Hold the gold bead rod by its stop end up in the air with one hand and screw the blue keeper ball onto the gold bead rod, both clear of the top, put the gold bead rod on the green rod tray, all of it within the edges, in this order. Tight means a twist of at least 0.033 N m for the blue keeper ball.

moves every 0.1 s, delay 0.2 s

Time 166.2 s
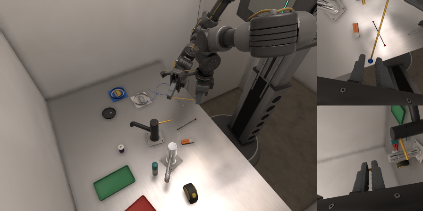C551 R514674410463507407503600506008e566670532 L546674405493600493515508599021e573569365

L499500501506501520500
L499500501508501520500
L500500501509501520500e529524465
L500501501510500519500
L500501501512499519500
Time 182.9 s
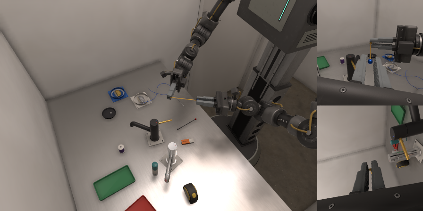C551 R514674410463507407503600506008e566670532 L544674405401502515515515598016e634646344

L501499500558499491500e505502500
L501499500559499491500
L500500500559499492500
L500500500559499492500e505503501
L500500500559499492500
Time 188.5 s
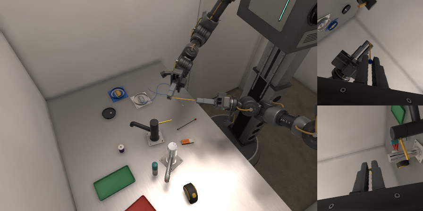C551 R514674410463507407503600506008e566670532 L544674405401501516493408462009e640649345

L500500500441501509500
L500500500442501509500
L500500500441501508500e494498499
L500500500440501508500
L500499500441501508500
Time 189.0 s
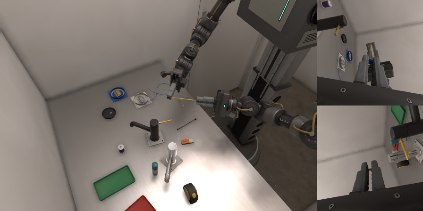C551 R514674410463507407503600506008e566670531 L544674405401501515506413548009e638648344

L500500500441501509500e494498500
L500500500441501509500
L500500500444501508500
L500500500462500505500
hold
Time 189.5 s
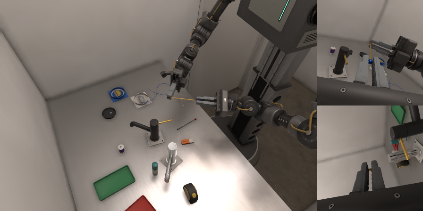C551 R514674410463507407503600506008e566670532 L544674405401502515515494599009e635647344

hold
hold
L500500500500500500510
L500500500500500500507
hold
hold
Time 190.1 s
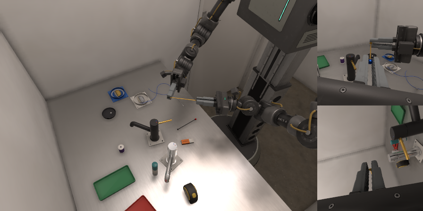C551 R514674410463507407503600506008e566670532 L544674405401502515515517597013e634647344

L500500500503500500500
L500500501522500497500e499499500
L500500501543500494500
L500499500556499492500
L500500499559499491500e505502500
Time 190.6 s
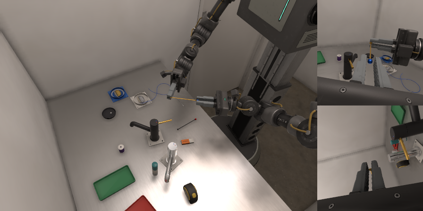C551 R514674410463507407503600506008e566670532 L544674405401502515515499599016e635647344

L500499500558499492500
L500500500559499492500
L501500500559499491500e505502501
L501500500559499491500
L500500500559499491500
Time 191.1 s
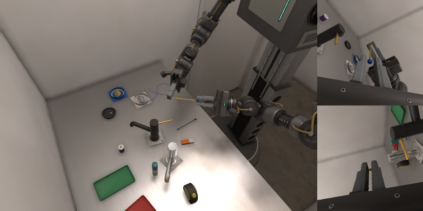C551 R514674409463507407503600506008e566670532 L544674405401501515507416554016e637648345

L500500500558499492500e505503502
L500499500559499492500
L500500501559499492500
L500500500559499491500e505502501
L500500500558499491500
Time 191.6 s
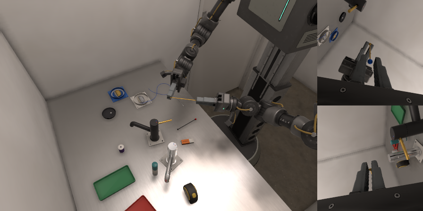C551 R514674410463507407503600506008e566670532 L544674405401501515492410458016e640649345

L500500500559499491500
L500500501559499492500e505503502
L500499500559499492500
L500500500560499492500
L501500500560499491500e506502501
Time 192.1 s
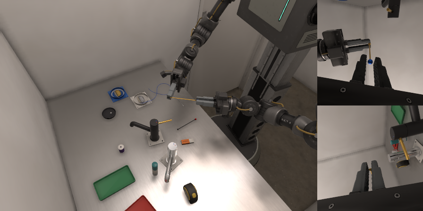C551 R514674410463507407503600506008e566670532 L544673405401501515485496401016e643651346

L501500500559499491500
L500499500559499492500
L500500500559499492500e505502502
L500500500559499492500
L500500500559499492500
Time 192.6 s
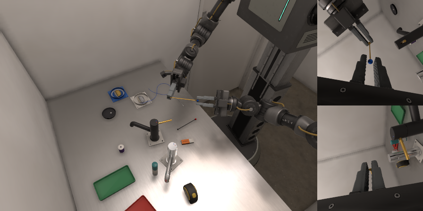C551 R514674410463507407503600506008e566670532 L544673405401501515493583444016e646652347

L500501501559499491500e505503502
L500500501560499492500
L500499500558499492500
L500500500555499492500e505502502
L500499499537500495500
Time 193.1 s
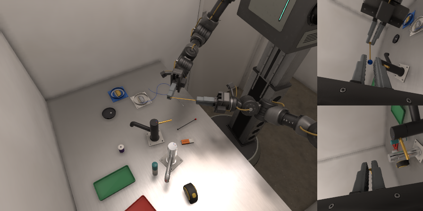C551 R514674410463507407503600506008e566670532 L544674405401501515506595530016e648653348

L500500500517500498500
hold
hold
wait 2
L500501500500500500484
hold
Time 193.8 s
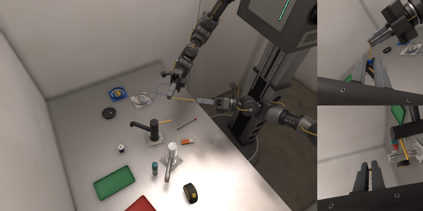C551 R514674410463507407503600506008e566670532 L544674405401501515511574567016e649654348

hold
hold
L500500501496500500500
L500500501478500503500
L500499500457501506500e495497498
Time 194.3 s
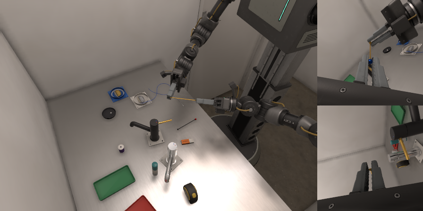C551 R514674410463507407503600506008e566670532 L544674405401501515511574566009e649654348

L500499500444501508500
L500500500441501508500
L500501500442501508500e493497497
L500500500441501508500
L500500500440501508500
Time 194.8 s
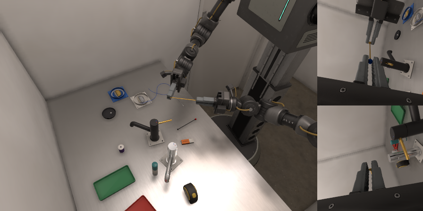C551 R514674410463507407503600506008e566670532 L544674405401502515500599488009e647653348

L500500500441501508500e494497497
L500500501441501508500
L500500500441501508500
L500500500441501508500e494496498
L500500500441501508500
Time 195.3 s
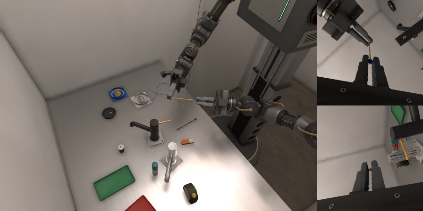C551 R514674410463507407503600506008e566670532 L544674405401501515488552415009e644651347

L500500500440501508500
L500501500441501508500e494498498
L501500500441501508500
L500500500441501508500
L500500500441501509500e494497499
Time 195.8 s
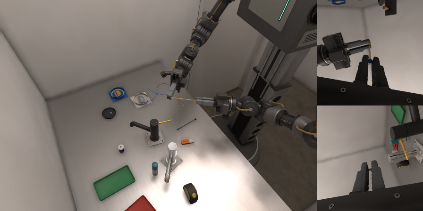C551 R514674409463507407503600506008e566670531 L544674405401502515486447416009e641650345

L500500500441501509500
L500500501440501509500
L500500500441500508500e493498499
L501500500441501508500
L500500500441501508500
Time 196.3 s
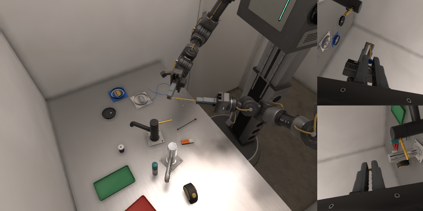C551 R514674410463507407503600506008e566670531 L544674405401501515498400499009e639649345

L500500500441501508500e494498499
L500500500442501509500
L500499500441501509500
L500500500441501508500e494497499
L501500500441501508500
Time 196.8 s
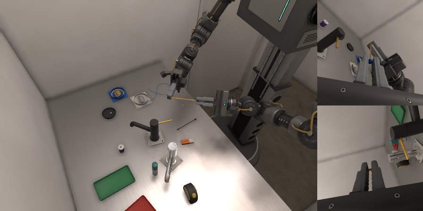C551 R514674410463507407503600506008e566670532 L544674405401501515511437577009e636648344

L501500500445501508500
L500500500463500505500
L500500500484500502500
hold
hold
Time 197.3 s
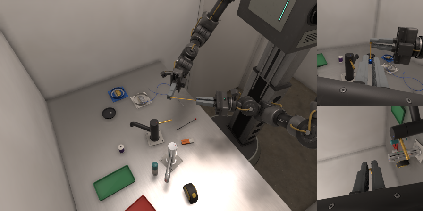C551 R514674409463507407503600506008e566670531 L544674405401502515515514598009e634647344

L501500500500500500510
L501500500500500500507
hold
hold
L500500501504500499500
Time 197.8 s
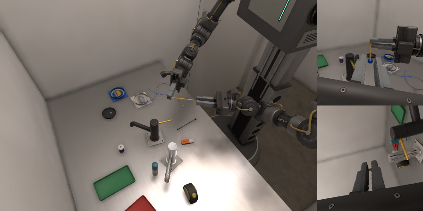C551 R514674410463507407503600506008e566670532 L544674405401502515515515598016e634647344

L500500501522499497500e499500501
L500500500543499494500
L500500500556499492500
L500500500558499492500e505502500
L500499500558499492500
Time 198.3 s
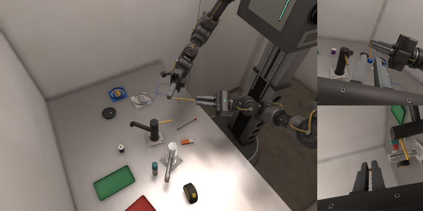C551 R514674410463507407503600506008e566670531 L544674405401502515514468594016e635647344

L500500500559499492500
L500500500559499491500e505502501
L500500500559499491500
L500499500558499491500
L500500500559499492500e505503501
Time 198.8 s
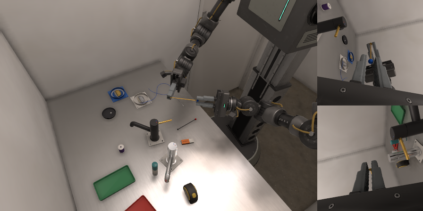C551 R514674410463507407503600506008e566670531 L544674405401502515502403525016e638648345

L500499500559499492500
L500500501559499492500
L500500500558499491500e506502501
L501500500558499491500
L501500500559499491500
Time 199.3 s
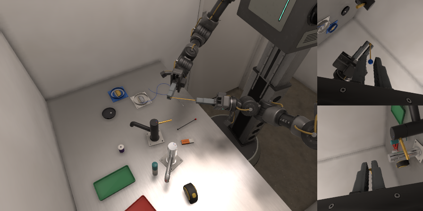C551 R514674409463507407503600506008e566670532 L544674405401501515490420441016e640649345

L501500500560499492500e505502502
L500499500558499492500
L500500501559499492500
L500500501558499491500e505503502
L500500500558499492500
